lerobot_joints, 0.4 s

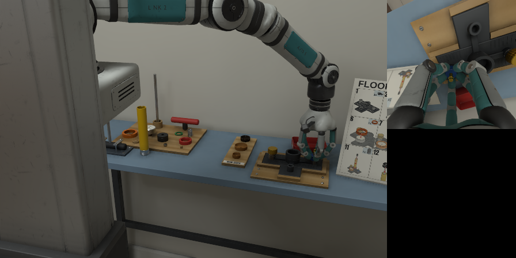R joints 45 85 42 0 54 -60, 563 -497 811, 0 0 -100, 97 26 0, 20, tips 0 -20 147, 18 -5 146, 10 14 146, -10 14 146, -18 -4 147. Torso joints 810. Base. Camera -592 -443 1356, 89 26 -38, 27 -96 -2
{"j1.pos": 44.7, "j2.pos": 84.6, "j3.pos": 41.5, "j4.pos": -0.1, "j5.pos": 53.7, "j6.pos": -59.6, "grip.pos": 13, "thumb_x.pos": 0.0, "thumb_y.pos": -19.6, "thumb_z.pos": 146.6, "index_x.pos": 17.8, "index_y.pos": -5.3, "index_z.pos": 146.3, "middle_x.pos": 10.3, "middle_y.pos": 13.7, "middle_z.pos": 146.4, "ring_x.pos": -9.6, "ring_y.pos": 14.4, "ring_z.pos": 146.1, "little_x.pos": -18.4, "little_y.pos": -4.2, "little_z.pos": 147.2, "t1.pos": 809.8, "forward.pos": 0.0, "left.pos": 0.0, "turn_left.pos": 0.0}

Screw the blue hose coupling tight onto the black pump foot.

{"j1.pos": 44.6, "j2.pos": 84.7, "j3.pos": 41.3, "j4.pos": -0.2, "j5.pos": 54.0, "j6.pos": -9.6, "grip.pos": 3, "thumb_x.pos": 0.0, "thumb_y.pos": -11.0, "thumb_z.pos": 142.7, "index_x.pos": 6.2, "index_y.pos": -1.4, "index_z.pos": 140.5, "middle_x.pos": 2.0, "middle_y.pos": 3.3, "middle_z.pos": 139.7, "ring_x.pos": -3.0, "ring_y.pos": 3.8, "ring_z.pos": 139.6, "little_x.pos": -3.4, "little_y.pos": -2.1, "little_z.pos": 139.2, "t1.pos": 809.8, "forward.pos": 0.0, "left.pos": 0.0, "turn_left.pos": 0.0}
